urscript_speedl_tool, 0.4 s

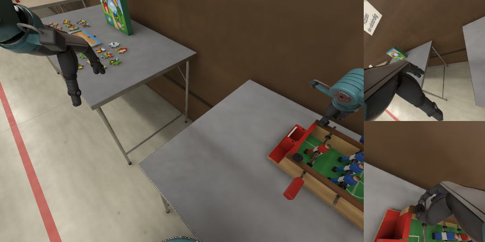R 522 456 371, 0 100 0, 95 0 31, 9, tips 15 29 124, 26 61 125, 7 45 62. L -214 237 306, 0 100 -2, -8 -2 -100, 96, tips 15 12 123, 21 -106 124, 4 -106 125. Base. Camera 555, 0 77 63, 100 0 0

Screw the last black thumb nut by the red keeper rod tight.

speedl(in_tool([-0.001, 0.000, 0.000, 0.02, 0.01, 1.27]), a=5) # right
rq_move(255) # right
set_thumb([0.007, 0.003, -0.003]) # right
set_index([-0.001, 0.002, 0.002]) # right
set_middle([0.000, 0.000, 0.000]) # right
speedl(in_tool([0.000, 0.000, 0.000, 0.00, 0.00, 0.00]), a=5) # left
rq_move(0) # left
set_thumb([0.000, 0.000, 0.000]) # left
set_index([0.000, 0.000, 0.000]) # left
set_middle([0.000, 0.000, 0.000]) # left
set_base([0.000, 0.000, 0.000])
